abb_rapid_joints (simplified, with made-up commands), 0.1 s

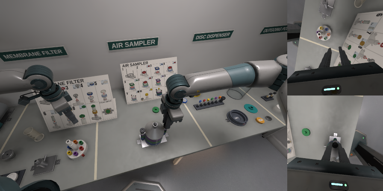R joints 92 28 -103 127 -96 79 -8, 442 -76 149, 0 0 -100, -95 -31 0, 24. L joints 114 77 -123 134 87 -79 -164, 405 398 178, 0 0 -100, 64 77 0, 31. Torso joints 753. Base. Camera 134 10 678, 68 7 -73, 11 -99 0
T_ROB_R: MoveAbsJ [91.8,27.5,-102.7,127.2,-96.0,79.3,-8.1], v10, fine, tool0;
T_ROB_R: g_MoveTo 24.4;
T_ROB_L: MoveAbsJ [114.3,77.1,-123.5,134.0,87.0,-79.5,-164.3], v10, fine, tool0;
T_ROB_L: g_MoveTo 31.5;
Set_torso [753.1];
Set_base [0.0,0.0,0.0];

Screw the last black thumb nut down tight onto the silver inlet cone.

T_ROB_R: MoveAbsJ [91.8,27.5,-102.6,127.2,-95.9,79.4,-7.2], v10, fine, tool0;
T_ROB_R: g_MoveTo 12.3;
Set_base [0.0,-0.1,0.0];
